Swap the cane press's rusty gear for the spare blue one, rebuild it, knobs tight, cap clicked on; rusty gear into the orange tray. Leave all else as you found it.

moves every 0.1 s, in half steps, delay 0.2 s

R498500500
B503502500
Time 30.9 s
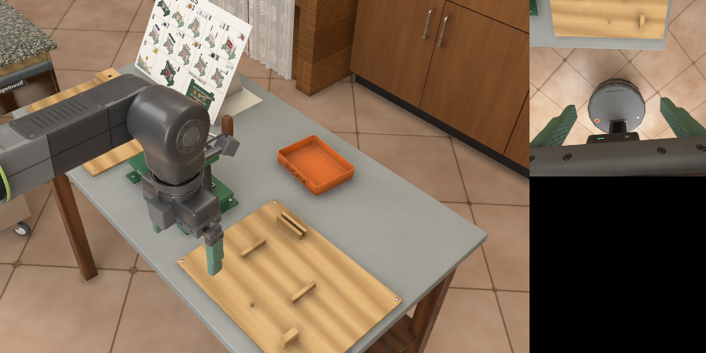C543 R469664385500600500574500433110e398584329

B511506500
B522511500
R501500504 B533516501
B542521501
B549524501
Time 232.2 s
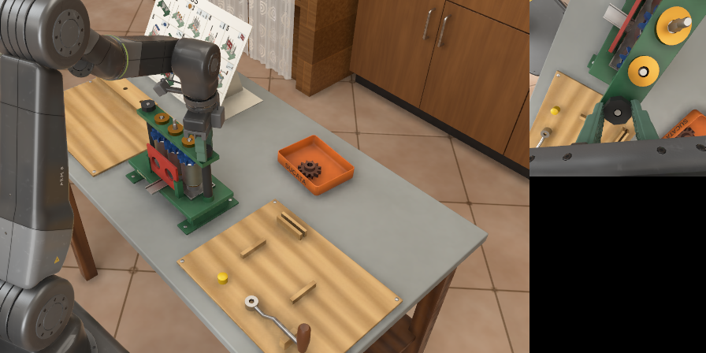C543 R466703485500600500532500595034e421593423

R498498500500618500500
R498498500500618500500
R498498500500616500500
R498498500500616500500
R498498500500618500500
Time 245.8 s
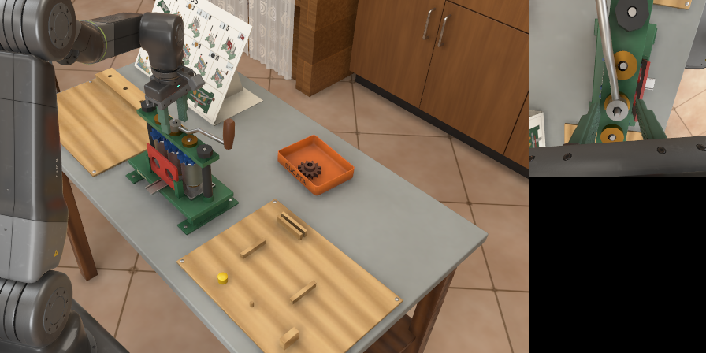C543 R447699506500600500442500419046e414596431

R506474422
R513498395
R519516385
R524530387
R530542392
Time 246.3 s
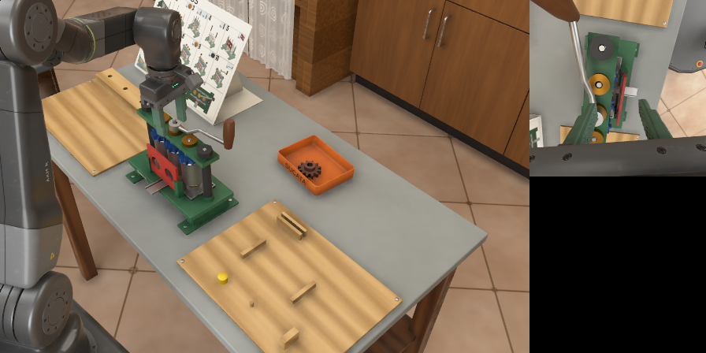C543 R449691490500600500442500419054e412589416

R535550397
R540554402
R545558407
R548564411
R550570415
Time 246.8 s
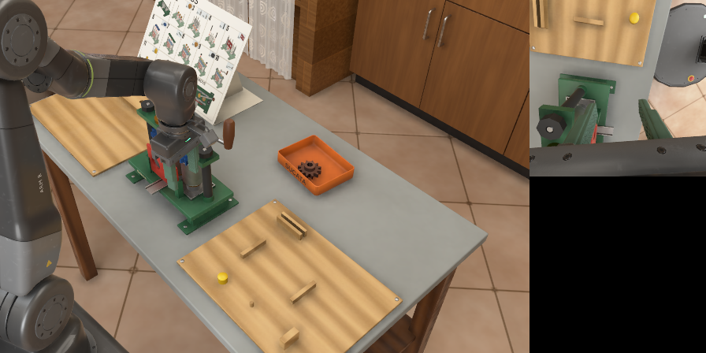C543 R458703460500600500442500419054e414586404

R550574424
R549578434
R544580449
R533572465
R518552481
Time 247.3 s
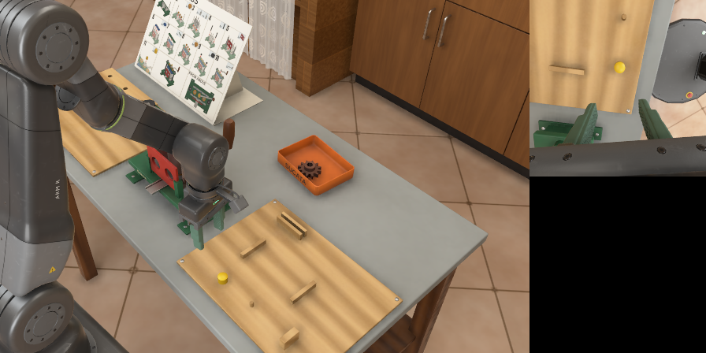C543 R471723438500600500442500419054e427589409

R505530493
R500512498
hold
hold
hold
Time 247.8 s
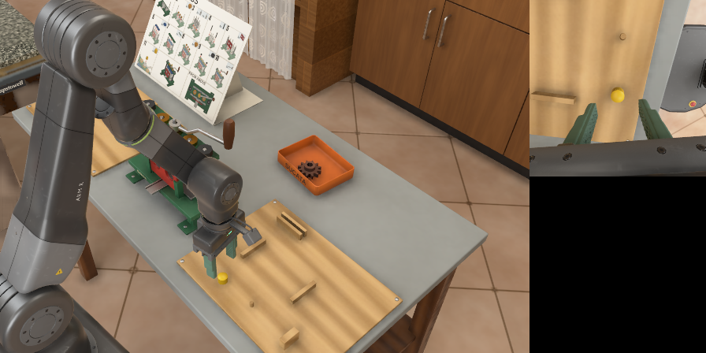C543 R476736434500600500442500419054e438595416

hold
R498500502
hold
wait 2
R500520498500500500486
R501542496
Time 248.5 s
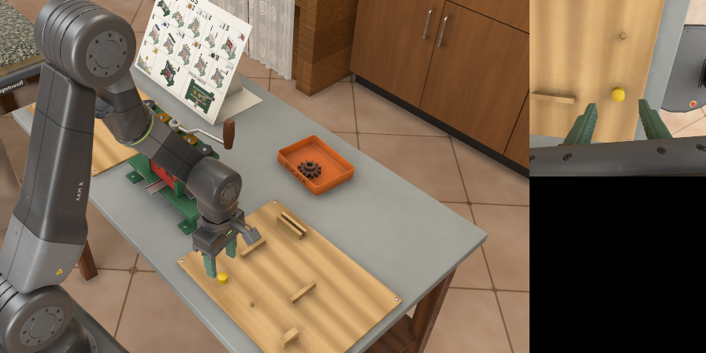C543 R476736434500600500442500419054e437595416

R501548496
R500542498
R498528500
R498516500
hold
